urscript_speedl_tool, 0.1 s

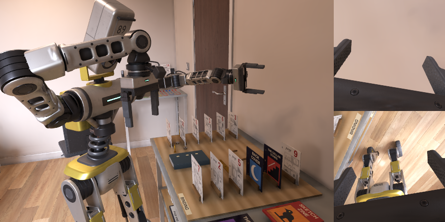R -80 205 675, 0 100 0, -54 0 -84, 110. L 400 181 1053, 79 5 -62, 15 95 26, 110. Base. Camera 604, -1 27 96, 100 5 0

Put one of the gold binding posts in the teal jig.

speedl(in_tool([0.000, 0.000, 0.000, 0.00, 0.00, 0.00]), a=5) # right
rq_move(0) # right
speedl(in_tool([0.192, -0.114, 0.096, 0.85, 0.47, 1.15]), a=5) # left
rq_move(0) # left
set_base([0.000, 0.000, 0.00])
